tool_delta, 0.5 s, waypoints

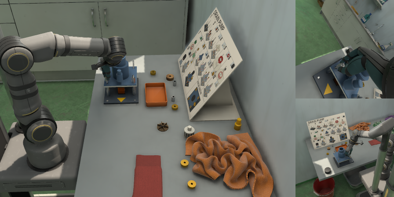R -167 704 999, -2 100 4, -37 -4 93, 7, tips 13 29 104, 18 50 106, 3 46 104. Base. Camera 809, -1 63 77, 100 1 0

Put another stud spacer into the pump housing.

R501499513500500500493t501504499i499495499m500500500 B500500500
